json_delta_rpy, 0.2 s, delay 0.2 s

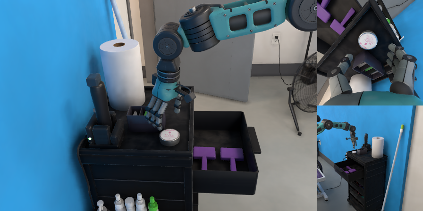R 505 465 936, 10 4 -99, -13 99 2, 78, tips 0 -47 121, 19 45 123, 0 46 123, -19 46 123. Camera -27 872 1380, 69 -50 -52, -62 -78 -7

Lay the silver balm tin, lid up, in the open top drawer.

{"arm": {"position": {"x": 0.0, "y": -0.2, "z": -4.1}, "rotation": {"roll": -0.6, "pitch": 0.8, "yaw": -0.2}}}
